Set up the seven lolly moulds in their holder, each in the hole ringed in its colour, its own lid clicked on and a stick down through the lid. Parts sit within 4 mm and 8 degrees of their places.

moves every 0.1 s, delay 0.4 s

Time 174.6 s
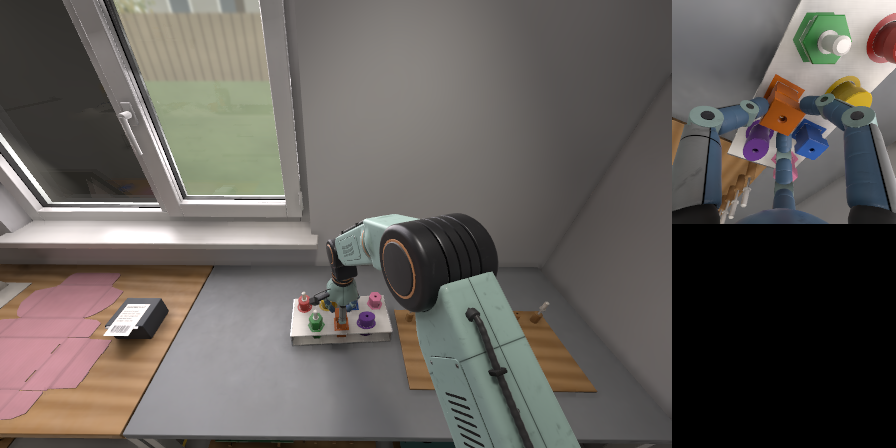C536 R504668371498600501496499600038t500474646i524513646m476514646e529553306

R500506500
R500506500
R500505500i490497497
R500504500
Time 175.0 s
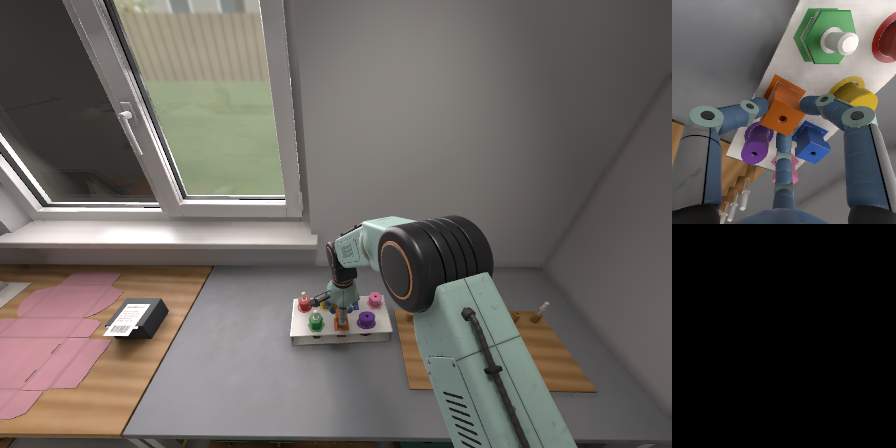C536 R505671371499600501496499600038t500474646i524513646m476514646e529554307

R500503500
hold
hold
Rt500507497i487495495m513495495
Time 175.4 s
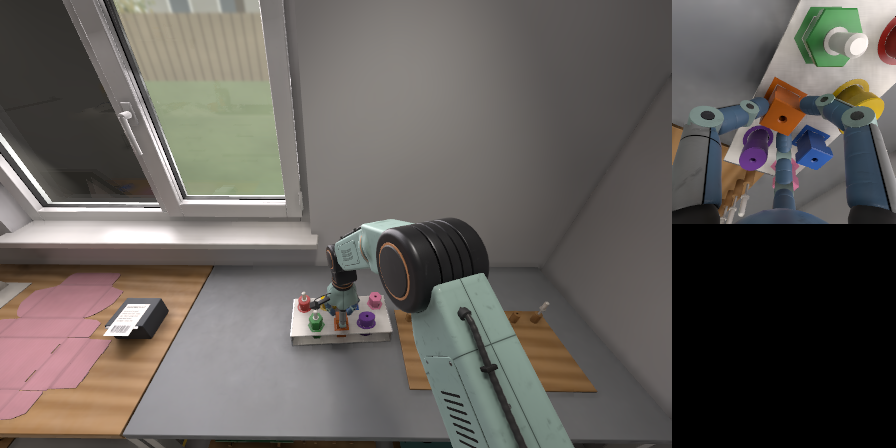C536 R505673371499600501496499600038t500474646i524513646m476514646e529555308

R500502500t500514494i479490490m521490490
R500503500t500518492i474487486m526487486
R500504500m526487486
R500506500t500514494i474489486m526489486
R499506501i473492487m527491487
